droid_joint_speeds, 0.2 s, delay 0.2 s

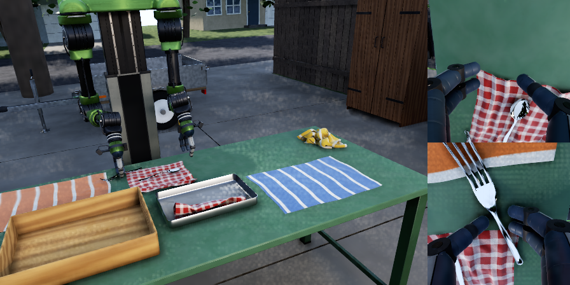R joints -11 -11 114 -9 -64 -166, 448 -161 17, -2 0 -100, -100 2 2, 24, tips 0 -21 145, 12 20 147, -12 20 147. L joints -13 -3 115 -11 -77 -163, 476 150 67, -7 0 -100, 99 9 -7, 46, tips 0 32 146, 12 -31 147, -12 -32 147. Torso joints 638. Base. Camera 1791 -231 673, -86 33 -39, 38 92 -5

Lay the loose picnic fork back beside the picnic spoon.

[0.00, 0.00, 0.00, 0.00, 0.00, 0.00, 0.95, 0.000, 0.026, -0.001, 0.000, -0.020, 0.000, 0.000, -0.024, 0.000, 0.00, 0.00, 0.00, 0.00, 0.00, 0.00, 0.63, 0.000, 0.000, 0.000, 0.000, 0.000, 0.000, 0.000, 0.000, 0.000, 0.000, 0.000, 0.000, 0.00]
